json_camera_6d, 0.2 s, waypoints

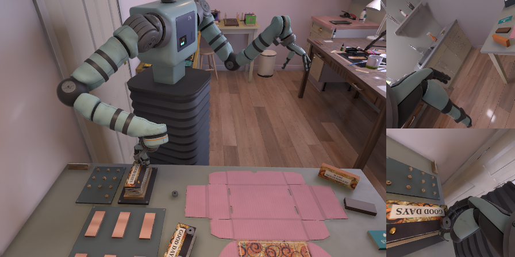R -188 130 914, 3 83 56, -65 -41 64, 32, tips 12 17 104, 20 61 105, 6 62 105. L 467 -277 1096, 2 82 57, -92 -21 34, 81, tips 13 10 103, 18 -89 104, 3 -90 105. Base. Camera 1519, -3 -82 -57
{"right": {"position": [-0.188, 0.130, 0.914], "rotation": [-0.755, 0.388, -0.528, -0.655, -0.409, 0.636], "gripper": 0.032, "thumb": [0.012, 0.017, 0.104], "index": [0.020, 0.061, 0.105], "middle": [0.006, 0.062, 0.105]}, "left": {"position": [0.467, -0.277, 1.096], "rotation": [-0.396, 0.528, -0.751, -0.918, -0.206, 0.339], "gripper": 0.081, "thumb": [0.013, 0.010, 0.103], "index": [0.018, -0.089, 0.104], "middle": [0.003, -0.090, 0.105]}, "base": [0.000, 0.000, 0.000]}

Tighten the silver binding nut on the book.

{"right": {"position": [-0.188, 0.128, 0.913], "rotation": [-0.415, 0.526, -0.742, -0.909, -0.212, 0.359], "gripper": 0.032, "thumb": [0.013, 0.017, 0.104], "index": [0.020, 0.061, 0.105], "middle": [0.006, 0.062, 0.105]}, "left": {"position": [0.467, -0.277, 1.096], "rotation": [-0.395, 0.528, -0.751, -0.918, -0.205, 0.339], "gripper": 0.081, "thumb": [0.013, 0.010, 0.103], "index": [0.018, -0.089, 0.104], "middle": [0.003, -0.090, 0.105]}, "base": [0.000, 0.000, 0.000]}
